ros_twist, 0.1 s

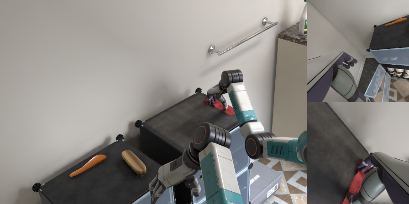R 351 -805 14, -13 -11 -99, 68 -74 0, 69, tips 11 7 121, 21 94 122, 4 89 123, -13 86 120, -28 88 105. L 519 -32 248, 0 0 -100, -100 0 0, 93, tips 15 10 122, 21 -103 119, 4 -105 123, -13 -106 119, -28 -102 98. Camera 446 761 1057, 11 -84 -54, -99 -6 -10

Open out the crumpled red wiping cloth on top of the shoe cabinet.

right_twist: {linear: {x: 0.073, y: 0.076, z: -0.006}, angular: {x: 0.03, y: 0.01, z: 0.09}}
right_gripper: {position: 0.068}
right_thumb: {thumb_x: 0.000, thumb_y: 0.000, thumb_z: 0.000}
right_index: {index_x: 0.000, index_y: 0.000, index_z: 0.000}
right_middle: {middle_x: 0.000, middle_y: 0.000, middle_z: 0.000}
right_ring: {ring_x: 0.000, ring_y: 0.000, ring_z: 0.000}
right_little: {little_x: 0.000, little_y: 0.000, little_z: 0.000}
left_twist: {linear: {x: 0.000, y: 0.000, z: 0.000}, angular: {x: 0.00, y: 0.00, z: 0.00}}
left_gripper: {position: 0.093}
left_thumb: {thumb_x: 0.000, thumb_y: 0.000, thumb_z: 0.000}
left_index: {index_x: 0.000, index_y: 0.000, index_z: 0.000}
left_middle: {middle_x: 0.000, middle_y: 0.000, middle_z: 0.000}
left_ring: {ring_x: 0.000, ring_y: 0.000, ring_z: 0.000}
left_little: {little_x: 0.000, little_y: 0.000, little_z: 0.000}
